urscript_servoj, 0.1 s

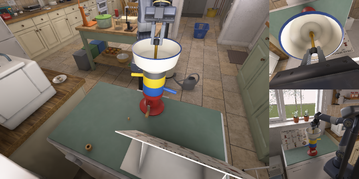R joints -15 6 82 -11 70 27, 483 76 428, 40 -7 -91, 17 98 0, 23. Torso joints 580. Base. Camera 991 58 645, -71 -12 -69, -12 99 -5
servoj([-0.2673, 0.1084, 1.4276, -0.1889, 1.2294, 0.4706])
rq_move(202)
set_torso([0.580])
set_base([0.000, 0.000, 0.0000])

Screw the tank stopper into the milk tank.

servoj([-0.2686, 0.1125, 1.4382, -0.1889, 1.2201, 0.4739])
rq_move(255)
